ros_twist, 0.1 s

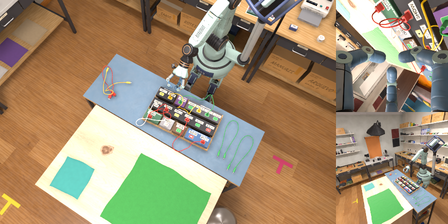R 428 -55 221, 73 4 -68, -32 90 -30, 24, tips 0 -20 133, 18 10 133, -18 10 133. Base. Camera 1087 271 1626, -34 -18 -92, -52 85 2

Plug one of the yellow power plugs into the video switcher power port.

twist: {linear: {x: 0.000, y: 0.000, z: 0.000}, angular: {x: 0.00, y: 0.00, z: 0.00}}
gripper: {position: 0.025}
thumb: {thumb_x: 0.000, thumb_y: 0.000, thumb_z: 0.000}
index: {index_x: 0.000, index_y: 0.000, index_z: 0.000}
middle: {middle_x: 0.000, middle_y: 0.000, middle_z: 0.000}
cmd_vel: {linear: {x: 0.000, y: -0.020}, angular: {z: 0.00}}
